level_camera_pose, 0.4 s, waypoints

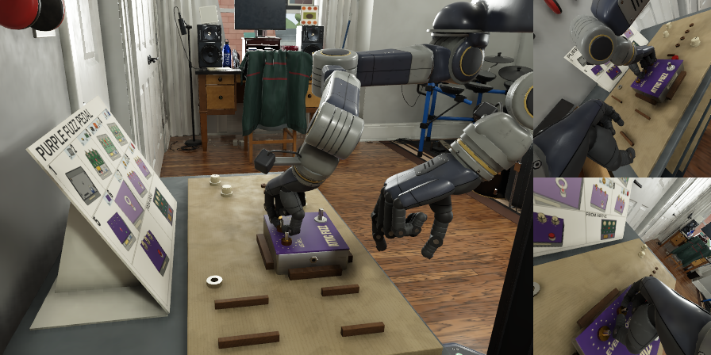R 33 349 674, 1 100 -2, -50 2 87, 5, tips 17 33 106, 18 60 108, 6 45 62, -10 43 56, -22 42 51. L 189 274 494, -2 100 1, 97 2 -25, 28, tips 15 -17 124, 15 -76 125, 6 -43 74, -10 -40 66, -21 -39 59. Base. Camera 405, 0 34 94, 100 -1 0
R508587418501600498450502587005t500500500i500500500m500500500r500500500l500500500 L547568374498600501597502475028t500500500i500500500m500500500r500500500l500500500 B500500500

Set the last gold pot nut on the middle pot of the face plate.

R508587419502600498450502586009t500497500i500502500r500499500 L547568374498600501597502475027t500499500
